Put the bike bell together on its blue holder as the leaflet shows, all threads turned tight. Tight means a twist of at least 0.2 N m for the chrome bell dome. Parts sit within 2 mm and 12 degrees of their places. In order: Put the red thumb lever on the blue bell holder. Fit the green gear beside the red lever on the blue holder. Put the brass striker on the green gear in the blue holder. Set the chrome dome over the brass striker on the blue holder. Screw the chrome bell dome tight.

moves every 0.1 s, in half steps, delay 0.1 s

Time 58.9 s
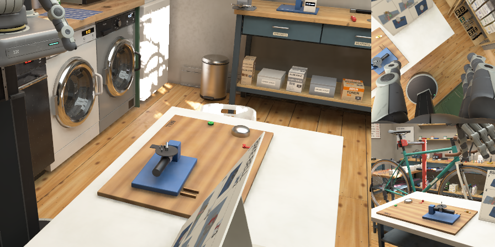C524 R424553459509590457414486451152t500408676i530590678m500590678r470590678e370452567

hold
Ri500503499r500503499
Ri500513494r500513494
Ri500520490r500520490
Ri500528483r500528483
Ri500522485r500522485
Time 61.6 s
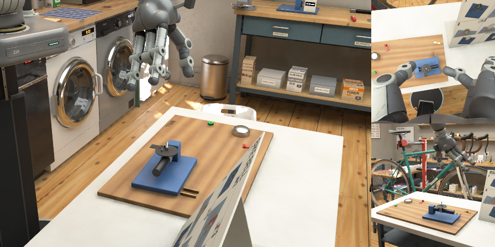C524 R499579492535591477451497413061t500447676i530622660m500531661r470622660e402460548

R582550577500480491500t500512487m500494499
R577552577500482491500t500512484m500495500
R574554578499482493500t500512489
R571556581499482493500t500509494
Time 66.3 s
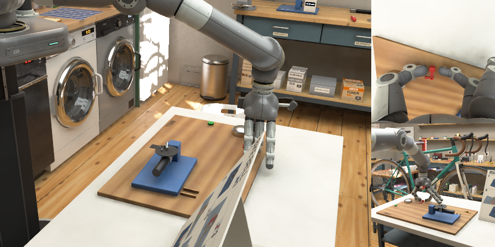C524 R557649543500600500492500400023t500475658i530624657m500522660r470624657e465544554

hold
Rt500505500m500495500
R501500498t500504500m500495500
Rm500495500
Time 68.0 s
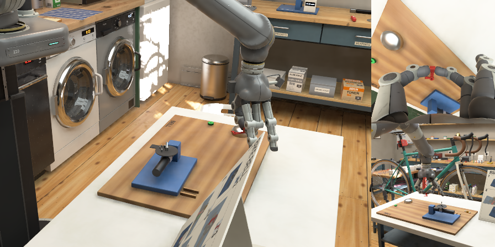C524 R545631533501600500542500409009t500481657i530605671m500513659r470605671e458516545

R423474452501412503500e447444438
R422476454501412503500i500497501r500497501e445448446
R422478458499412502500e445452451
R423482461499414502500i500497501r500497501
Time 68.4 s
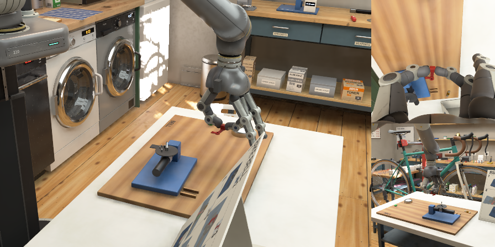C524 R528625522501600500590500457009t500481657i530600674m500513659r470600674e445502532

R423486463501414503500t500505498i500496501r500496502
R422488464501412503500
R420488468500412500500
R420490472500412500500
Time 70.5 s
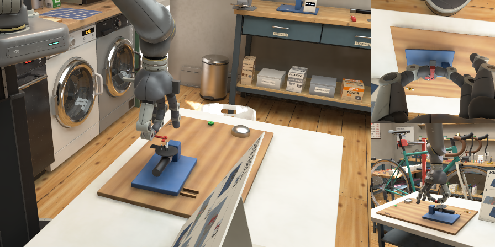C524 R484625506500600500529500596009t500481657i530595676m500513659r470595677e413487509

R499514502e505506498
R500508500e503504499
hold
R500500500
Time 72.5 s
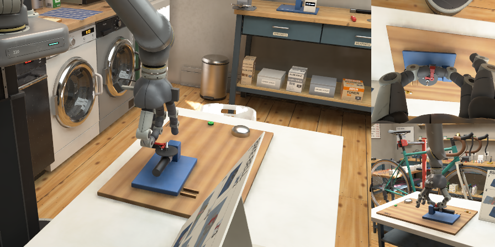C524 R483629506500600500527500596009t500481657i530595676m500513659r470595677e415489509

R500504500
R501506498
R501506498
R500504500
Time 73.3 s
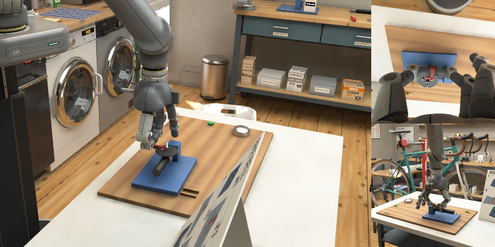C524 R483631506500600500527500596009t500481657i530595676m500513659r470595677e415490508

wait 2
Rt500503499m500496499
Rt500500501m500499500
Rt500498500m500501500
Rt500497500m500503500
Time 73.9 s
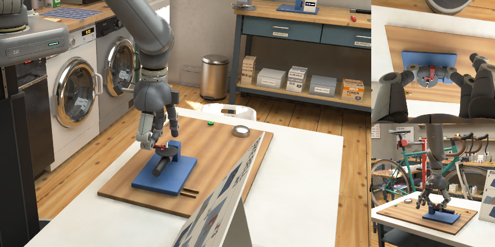C524 R483631506500600500527500596009t500481658i530595676m500514660r470595677e415490508

Rt500496499m500504499
Ri500502499r500502499
Rt500499500i500510495m500503500r500510495
Ri500519490r500517491
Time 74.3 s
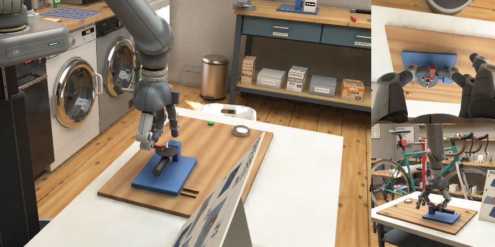C524 R483631506500600500527500596017t500477657i530595675m500518659r470596676e415490508

R500494500i500518490r500520487
R500484500i500515490m500501500r500518487
R506474507502504496500i500512491
R513466519501510492500i500510492r500509493
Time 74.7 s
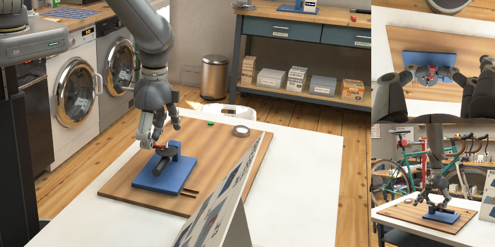C524 R483629506500600500528500596018t500477657i530614665m500519660r470615665e415489509

R531470543502520486500
R551484572504532476500
R559494593507540470500r500501499
R557500596510542469500i500501499
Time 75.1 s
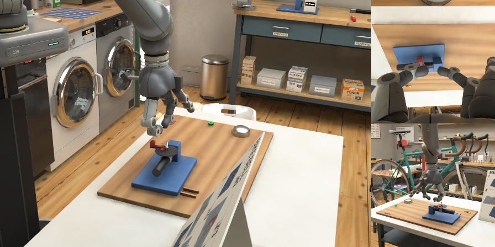C524 R491624516512599501542494591019t500477657i530624658m500520660r470624657e414484514

R547502590512538475500
R534504575511530481500
R527504561510524483500
R524504557509522484500
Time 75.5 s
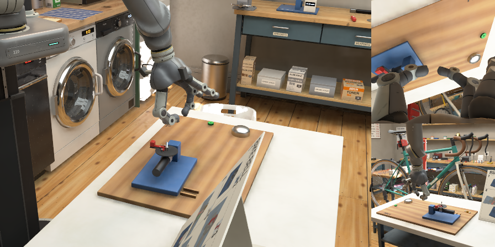C524 R502624535530595502564478574019t500478657i530624657m500520660r470625657e421479528

R522504558508520486500
R520506562509520489500
R518504561511520490500
R519504559510522487500
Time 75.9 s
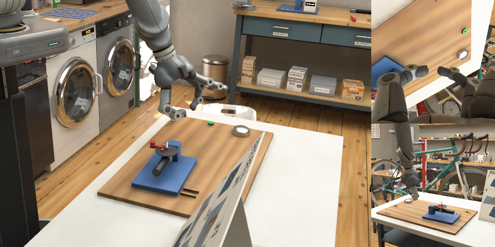C524 R507625548540591503572466560019t500478657i530625657m500520660r470625657e429477545

R520506571512524488500e527502591
R522508587513528491500e524508588
R518512585514528493500e521510584
R513510578512524497500e515512573
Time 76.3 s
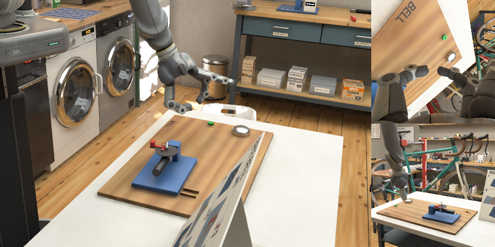C524 R512626565548587503579455542019t500478657i530625657m500520660r470625657e434477563

R509510563512518499500e510510555
R505510542509512500500e508510536
R503506523504508500500e503506521
R501504512
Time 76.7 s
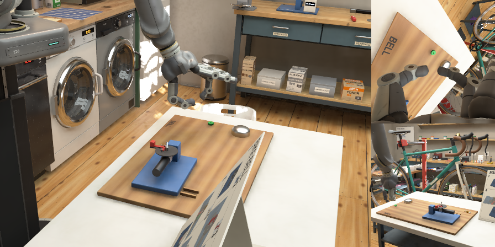C524 R514629579550586504583451524019t500478657i530625657m500520660r470625657e437480577

hold
hold
hold
R506500501500500509500m500501500
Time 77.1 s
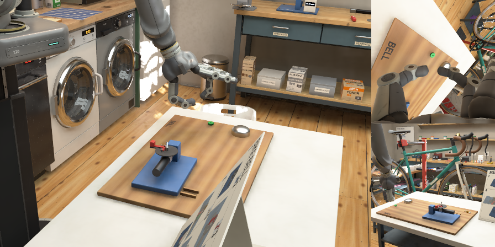C524 R515629580550586503584450524019t500478657i530625657m500520660r470625657e437480578

R516502503499500517500
R527506504498500528500
R531510503498500534500
R534516502498500539500
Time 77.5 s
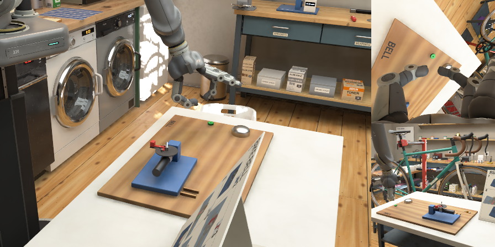C524 R519630581536593502590465524019t500478657i530625657m500520660r470625657e441484573

R533524504497500540500
R527536504498500539500
R519548506499500535500
R510548502499500522500
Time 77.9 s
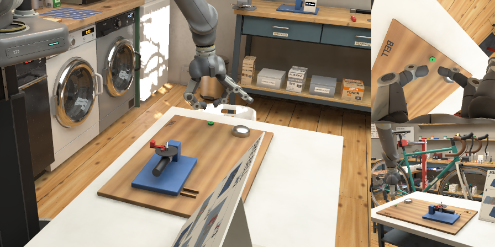C524 R524636582510599501596490525020t500478657i530625657m500521660r470625657e450495572

R502542501499500508500
R498530499
R500522500
R500514500
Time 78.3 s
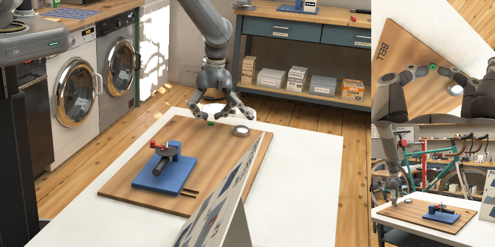C524 R525645582499600500597501525020t500478657i530625657m500521660r470625657e457506572

R500508500
hold
hold
R498500499
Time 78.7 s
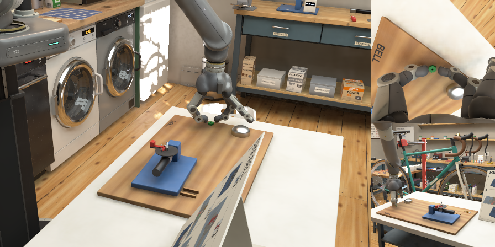C524 R525647582500600500597500525020t500478657i530625657m500521660r470625657e457507572

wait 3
R501500498
R502500496
hold
hold
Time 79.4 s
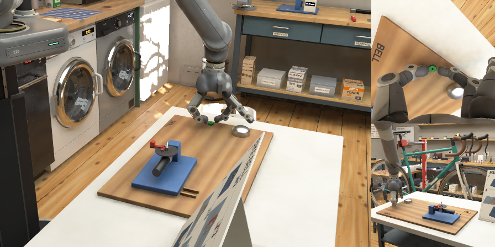C524 R526647581500600500597500525020t500478657i530625657m500521660r470625657e457507572

hold
Rt500505500m500495500
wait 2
Rt500503500m500495500
Rt500498500m500499500
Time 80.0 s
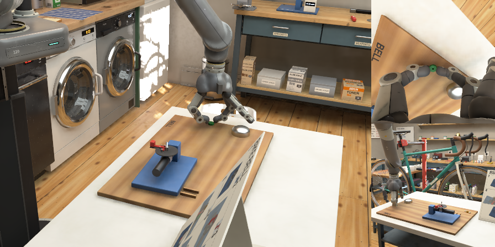C524 R526647581500600500597500525011t500482658i530625657m500516660r470625657e457507572

R501500498t500500499i500498502m500497498r500499501
Rt500503498i500493506m500495497r500494505
Ri500493506m500494498r500491508
Ri500492506r500492507
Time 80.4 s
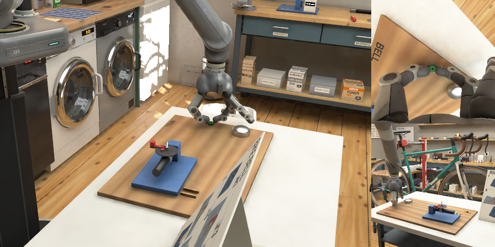C524 R526648581500600500597500525010t500481657i530623659m500515659r470623658e457508572

Ri500492506r500492506
R498496499i500492506r500492506
R498490499i500492505r500493505
R500478500i500492505
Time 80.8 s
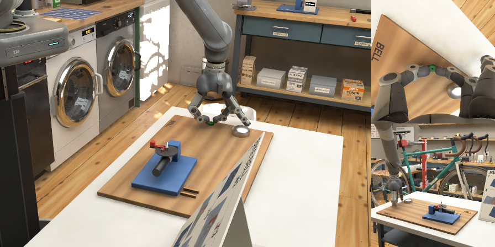C524 R526647581500600500597500525010t500481658i530613666m500514660r470611668e457507572

R499464497i500492505
R498452481500504500500i500492505m500494497
R495444454500510500500i500492505
R488442424500518500500
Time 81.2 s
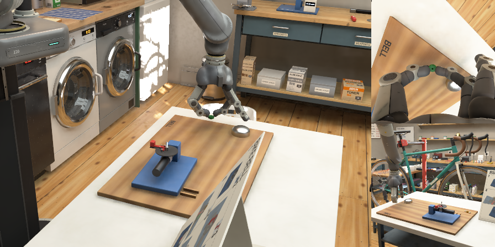C524 R525640580500600500597500523010t500481658i530603672m500514660r470606671e455502571

R483446398502524501500
R474452383502526501500
R470460378500528500500
R463468380499530502500
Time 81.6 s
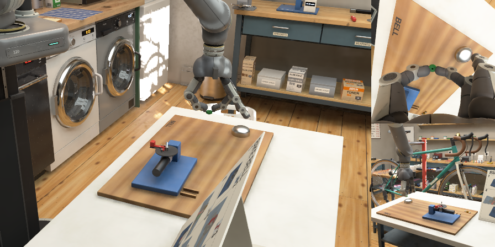C524 R521627555501600500600499504010t500481658i530598676m500514660r470606671e446490558

R455474381501530503500
R451478381500530500500
R444480382500530500500
R438484386499532502500
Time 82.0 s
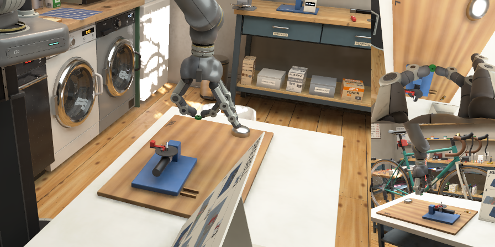C524 R512622532501600500599499484010t500481658i530598676m500514660r470606671e440486550

R433490391499532502500
R433496401499528502500
R442500421500524500500
R456506443500518500500
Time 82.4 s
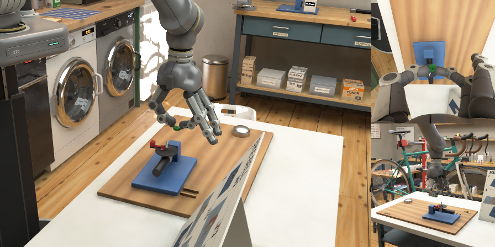C524 R496619505500600500591500459010t500481658i530598676m500514660r470606671e432482539

R470510464499512502500
R484510482
R494508493500502500500
hold
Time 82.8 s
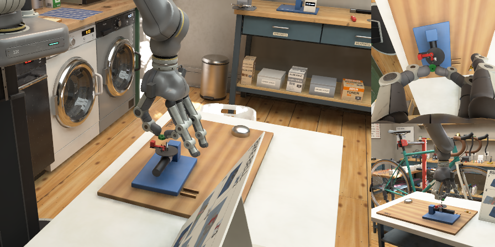C524 R490621498500600500588500452010t500481658i530598676m500514660r470606671e431482536

hold
R500500500
hold
hold
R500510500
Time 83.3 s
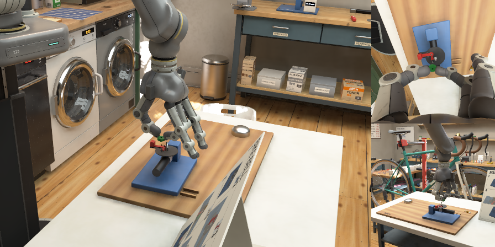C524 R490621498500600500587500451010t500481658i530598676m500514660r470606671e431483536

R500520500
R500522500
R500518500
R499512502
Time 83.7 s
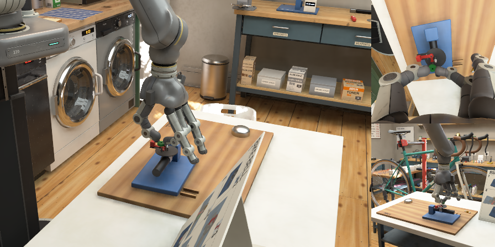C524 R490625498500600501587500451010t500481658i530598676m500514660r470606671e433484535

R500506500
R500502500
hold
R500500500
hold
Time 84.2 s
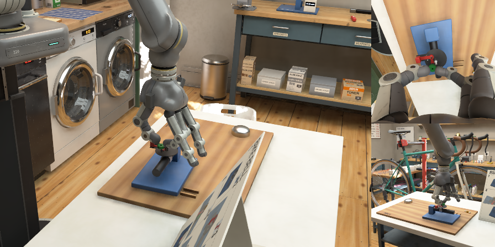C524 R490627498500600500587500451010t500481658i530598676m500514660r470606671e433485534

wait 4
R502500501
hold
R502502501
hold
R500504500
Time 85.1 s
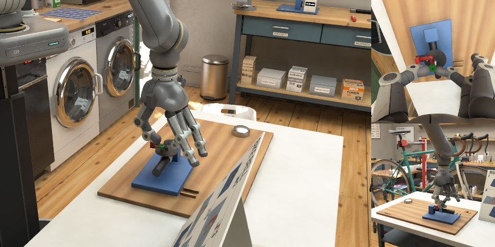C524 R490627498500600500587500451010t500481658i530598676m500514660r470606671e434486534

R500506500
R500508500
R500508500
R500506500
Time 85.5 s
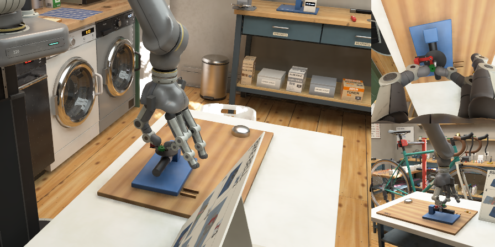C524 R490629498500600500587500452010t500481658i530598676m500514660r470606671e434487534

R500504500
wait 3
Rt500502499m500497498r500501499
Rt500499500m500499500r500501500
Rt500498500m500502500r500501500
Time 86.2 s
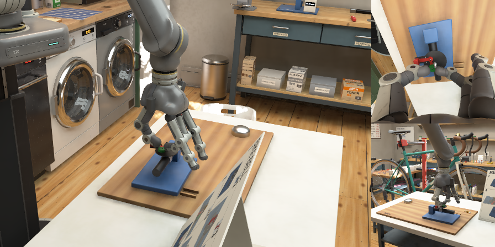C524 R490629498500600500587500451010t500481658i530598676m500514660r470606672e435487534

Rt500497500m500503500
Ri500506497m500505500r500505497
Ri500515491r500508494
Ri500515491r500514489
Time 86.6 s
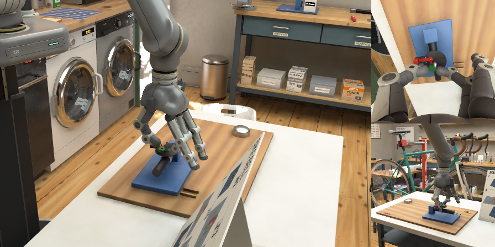C524 R490629498500600500587500451015t500479658i530599675m500517660r470607671e435487534

Ri500513491
R498496499i500510492r500510492
R498488499i500508493r500506495
R504476495495500496500i500509492
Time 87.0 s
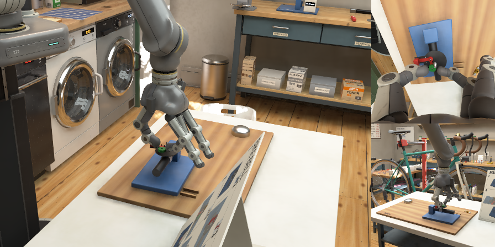C524 R490629498500600500587500451017t500478658i530615665m500519660r470620661e434487534

R513468486490500489500r500502498
R526474472484500477500
R540492457476500465500
R547506445473500459500
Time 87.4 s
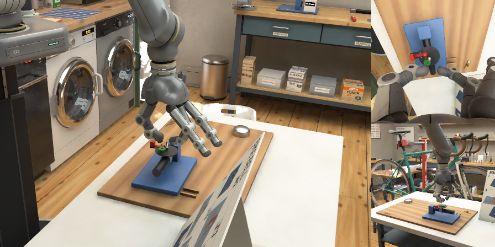C524 R494623495510599493587488452018t500478658i530624657m500519660r470624657e431482536

R553514436472502456500
R556520431473502459500
R549522436480500471500
R540522450488500483500
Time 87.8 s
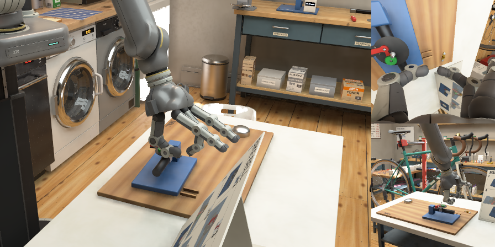C524 R507627479540587472576451458018t500478658i530624657m500519660r470625657e432487530

R527518466
R516514479
R508510488
R502506496
